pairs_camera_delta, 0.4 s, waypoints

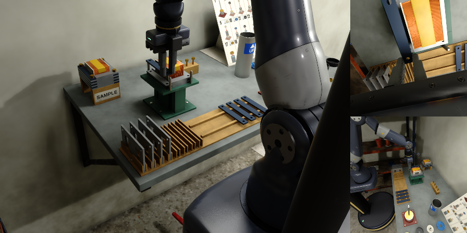R -22 -131 897, -3 80 60, 83 -32 46, 18. Base. Camera 566, 1 -82 -58

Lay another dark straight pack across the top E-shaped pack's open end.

position x=+0 y=+6 z=+11 rotation rx=-0.3 ry=-0.4 rz=-0.6 grip=-18 | base forward=+0 left=+0 turn_left=+0.0
